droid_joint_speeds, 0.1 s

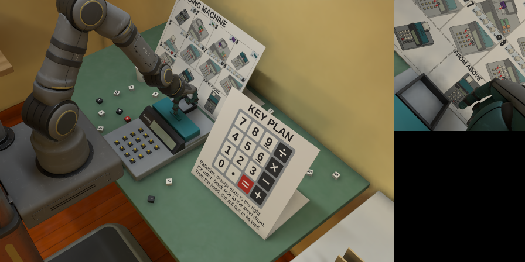R joints -18 28 -18 128 -25 -11 31, 471 21 87, -3 -1 -100, 100 0 -3, 45, tips 13 0 105, 13 80 105, 5 36 62. Torso joints 585. Base. Camera -119 -794 1101, 41 52 -75, 80 -61 1

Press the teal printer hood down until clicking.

[0.11, -0.25, 0.11, 0.04, -0.11, 0.20, 0.02, 0.49, -0.007, -0.009, -0.001, 0.000, 0.000, 0.000, 0.000, 0.000, 0.000, 0.002, 0.000, 0.000, 0.00]
